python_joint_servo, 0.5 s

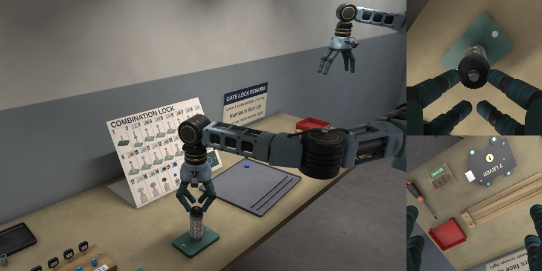R joints 146 33 -125 82 134 -98 -26, 471 -198 379, 0 0 -100, 44 90 0, 112, tips 19 -66 131, 19 66 131, -19 66 131, -19 -66 131. L joints 82 78 -81 61 -92 92 27, 434 612 118, -3 -2 -100, 71 70 -3, 25, tips 19 20 131, 19 -21 131, -19 -10 129, -19 10 129. Torso joints 658. Base. Camera -143 1153 660, 66 -64 -39, -69 -72 2
right.servo_j([2.548, 0.570, -2.188, 1.430, 2.333, -1.711, -0.454])
right.gripper.move(0.112)
right.move_thumb(0.019, -0.066, 0.131)
right.move_index(0.019, 0.066, 0.131)
right.move_middle(-0.019, 0.066, 0.131)
right.move_ring(-0.019, -0.066, 0.131)
left.servo_j([1.431, 1.359, -1.410, 1.064, -1.600, 1.604, 0.478])
left.gripper.move(0.025)
left.move_thumb(0.019, 0.020, 0.131)
left.move_index(0.019, -0.021, 0.131)
left.move_middle(-0.019, -0.010, 0.129)
left.move_ring(-0.019, 0.010, 0.129)
torso.move(0.658)
base.move(0.000, 0.000, 0.000)

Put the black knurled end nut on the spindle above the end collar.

left.servo_j([1.379, 1.477, -1.380, 1.251, -1.614, 1.579, -0.777])
left.gripper.move(0.011)
left.move_thumb(0.019, 0.018, 0.130)
left.move_index(0.019, -0.017, 0.129)
left.move_middle(-0.019, -0.015, 0.130)
left.move_ring(-0.019, 0.016, 0.130)
